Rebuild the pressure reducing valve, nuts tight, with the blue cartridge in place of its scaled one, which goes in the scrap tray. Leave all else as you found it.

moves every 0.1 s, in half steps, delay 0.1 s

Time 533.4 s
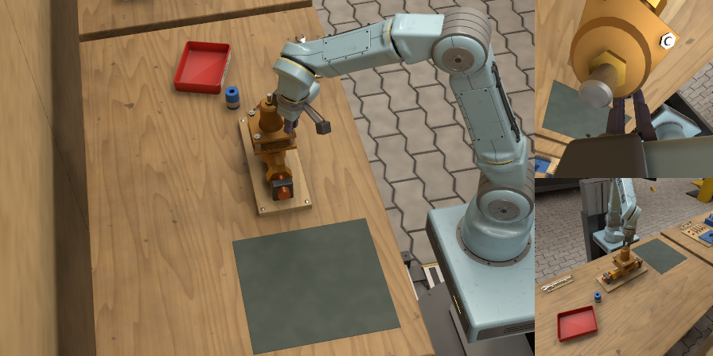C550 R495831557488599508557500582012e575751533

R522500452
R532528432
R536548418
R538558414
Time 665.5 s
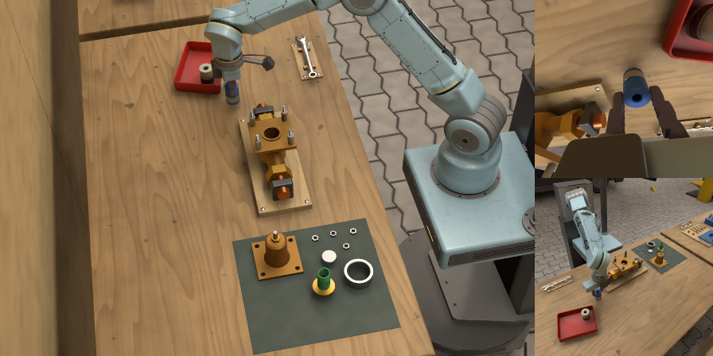C550 R462849609500600500482500598032e539772604

R528404442
R534414426
R540424414
R544434410
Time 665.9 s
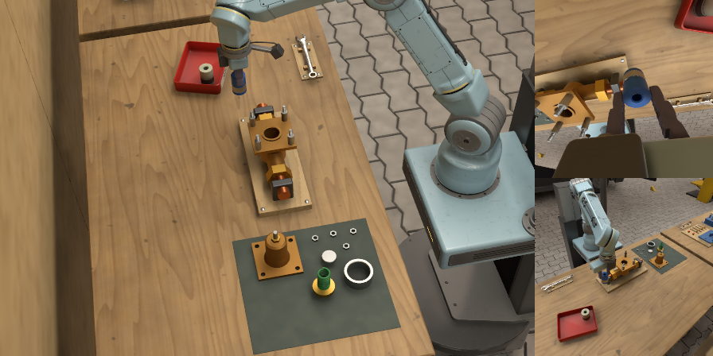C550 R469830594499600500482500598032e549762594

R546438408e546466460
R544442408e544470464
R544456408
R544476408
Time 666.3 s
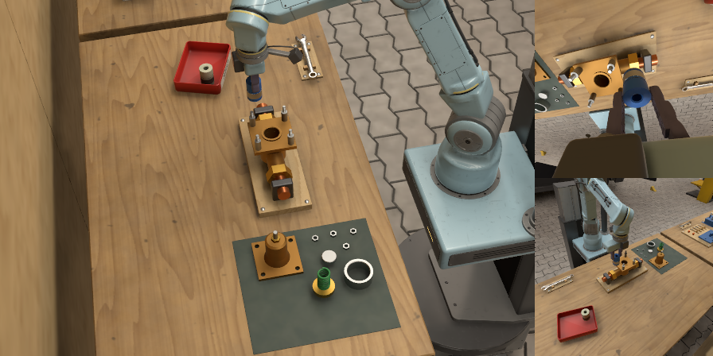C550 R478819576500600500482500598032e557756587

R534512428
R524542450
R512550474
R504540492
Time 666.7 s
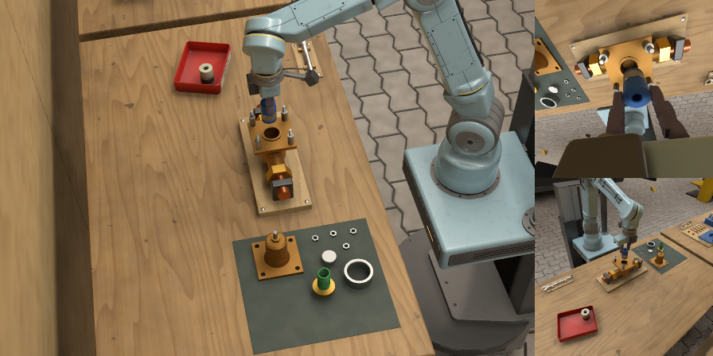C550 R485824562500600500482500598032e562753581

R500528500
R500518502
R500510500
hold
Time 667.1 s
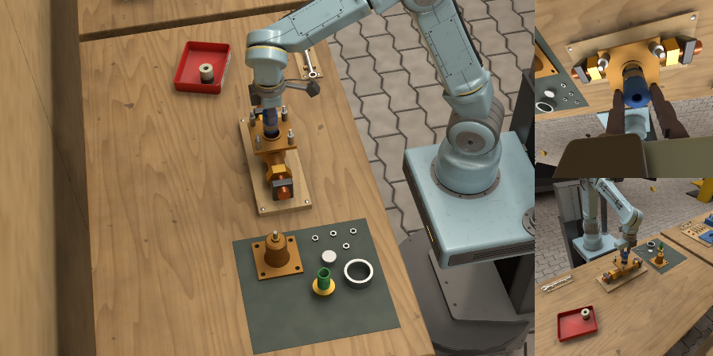C550 R485829562500600500482500598032e561753581

R500502500
hold
hold
hold
R500504500
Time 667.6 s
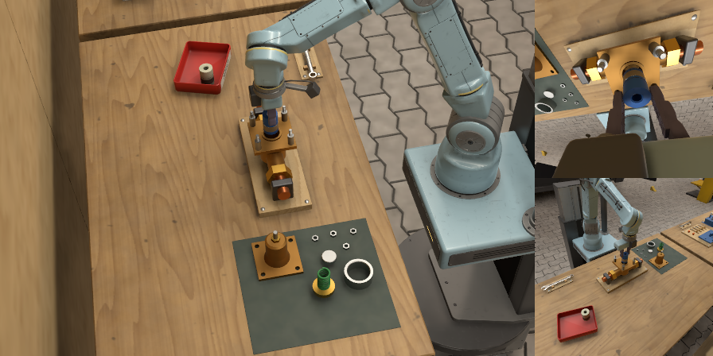C550 R485829562500600500482500598032e561754581

R502510500
R502514500
R502518500
R500522500
